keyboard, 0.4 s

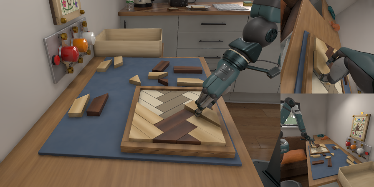R 167 328 503, -24 94 24, -74 -1 -67, 22, tips 14 21 124, 15 71 125, 7 45 64. Base. Camera 382, -1 48 88, 100 2 0

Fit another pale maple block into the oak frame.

> d1 r1 s2 z4 thumb -1 -10 1 index -1 9 1
